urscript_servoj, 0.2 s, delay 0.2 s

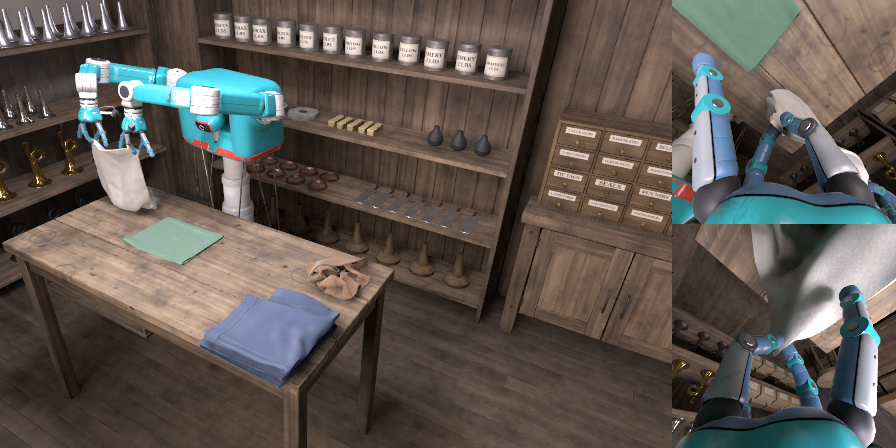R joints 88 63 -70 101 95 -89 51, 490 -244 1074, 13 1 -99, 99 11 13, 0, tips 0 -10 121, 76 0 122, 0 3 124, -75 0 122. L joints 105 25 -78 83 -82 87 85, 461 -10 1082, 14 2 -99, 98 11 14, 1, tips 0 3 125, 85 0 118, 0 -11 124, -75 0 121. Torso joints 468. Base. Camera 1404 1549 1774, -71 -50 -50, -59 81 3
servoj([1.5410, 1.1033, -1.2260, 1.7708, 1.6635, -1.5527, 0.8900]) # right
rq_move(255) # right
set_thumb([0.000, -0.010, 0.121]) # right
set_index([0.076, 0.000, 0.122]) # right
set_middle([0.000, 0.003, 0.124]) # right
set_ring([-0.075, 0.000, 0.122]) # right
servoj([1.8412, 0.4402, -1.3674, 1.4438, -1.4278, 1.5261, 1.4906]) # left
rq_move(253) # left
set_thumb([0.000, 0.003, 0.125]) # left
set_index([0.085, 0.000, 0.118]) # left
set_middle([0.000, -0.011, 0.124]) # left
set_ring([-0.075, 0.000, 0.121]) # left
set_torso([0.468])
set_base([0.000, 0.000, 0.0000])

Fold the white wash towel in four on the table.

servoj([1.5989, 1.1228, -1.1873, 1.7696, 1.7041, -1.6072, 0.9031]) # right
set_thumb([0.000, 0.012, 0.106]) # right
set_middle([0.000, -0.031, 0.090]) # right
servoj([1.9027, 0.4676, -1.3337, 1.4417, -1.3976, 1.5755, 1.4728]) # left
rq_move(254) # left
set_thumb([0.000, -0.026, 0.101]) # left
set_index([0.085, 0.000, 0.117]) # left
set_middle([0.000, 0.028, 0.091]) # left
set_ring([-0.075, 0.000, 0.122]) # left
